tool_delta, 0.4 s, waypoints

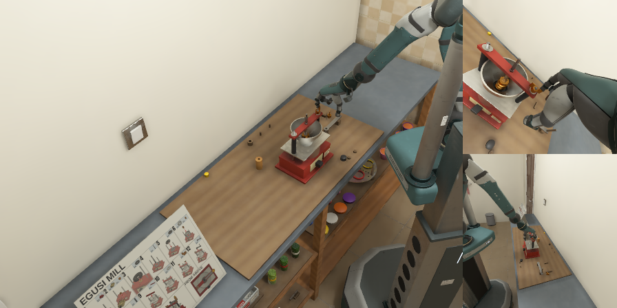R 274 1132 1325, 0 100 0, -77 0 63, 44, tips 16 8 124, 14 91 125, 6 44 74. Base. Camera 1378, -6 71 70, 100 8 0

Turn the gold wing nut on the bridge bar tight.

R502484500500500499496t500500500i500491500m500500500
